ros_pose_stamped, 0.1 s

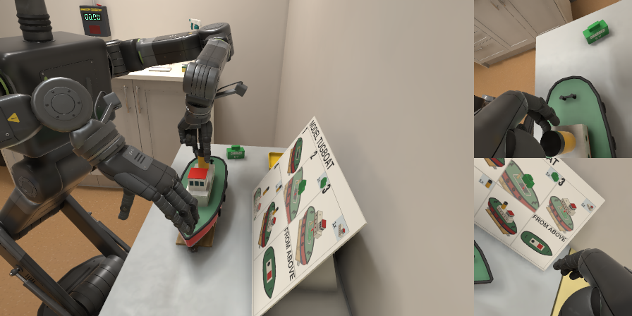R 476 -220 212, 0 0 -100, 95 31 0, 96, tips 15 -12 123, 21 106 124, 4 106 125, -13 107 122, -28 104 102. L 405 86 161, 18 -18 -97, 68 -69 25, 46, tips 15 -16 124, 24 -77 125, 6 -77 125, -10 -40 66, -21 -39 60. Base. Camera 734 -539 552, -30 82 -49, 93 37 3
right_pose: {position: {x: 0.4757, y: -0.2202, z: 0.2121}, orientation: {x: -0.589, y: -0.808, z: 0.000, w: 0.000}}
right_gripper: {position: 0.0960}
right_thumb: {thumb_x: 0.0151, thumb_y: -0.0121, thumb_z: 0.1231}
right_index: {index_x: 0.0211, index_y: 0.1057, index_z: 0.1242}
right_middle: {middle_x: 0.0040, middle_y: 0.1064, middle_z: 0.1253}
right_ring: {ring_x: -0.0125, ring_y: 0.1067, ring_z: 0.1216}
right_little: {little_x: -0.0282, little_y: 0.1044, little_z: 0.1022}
left_pose: {position: {x: 0.4047, y: 0.0863, z: 0.1607}, orientation: {x: 0.917, y: 0.378, z: 0.050, w: 0.118}}
left_gripper: {position: 0.0461}
left_thumb: {thumb_x: 0.0152, thumb_y: -0.0162, thumb_z: 0.1245}
left_index: {index_x: 0.0235, index_y: -0.0774, index_z: 0.1252}
left_middle: {middle_x: 0.0059, middle_y: -0.0774, middle_z: 0.1252}
left_ring: {ring_x: -0.0099, ring_y: -0.0400, ring_z: 0.0661}
left_little: {little_x: -0.0214, little_y: -0.0393, little_z: 0.0600}
base: {forward: 0.0000, left: 0.0000, turn_left: 0.000}

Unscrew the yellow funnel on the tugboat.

right_pose: {position: {x: 0.4753, y: -0.2203, z: 0.2124}, orientation: {x: -0.589, y: -0.808, z: 0.000, w: 0.000}}
right_thumb: {thumb_x: 0.0149, thumb_y: -0.0120, thumb_z: 0.1231}
right_ring: {ring_x: -0.0126, ring_y: 0.1067, ring_z: 0.1216}
right_little: {little_x: -0.0282, little_y: 0.1043, little_z: 0.1022}
left_pose: {position: {x: 0.4043, y: 0.0862, z: 0.1583}, orientation: {x: 0.917, y: 0.379, z: 0.050, w: 0.118}}
left_gripper: {position: 0.0463}
left_thumb: {thumb_x: 0.0153, thumb_y: -0.0159, thumb_z: 0.1245}
left_index: {index_x: 0.0232, index_y: -0.0774, index_z: 0.1251}
left_middle: {middle_x: 0.0059, middle_y: -0.0775, middle_z: 0.1253}
left_little: {little_x: -0.0212, little_y: -0.0393, little_z: 0.0601}
base: {forward: 0.0000, left: -0.0001, turn_left: 0.000}
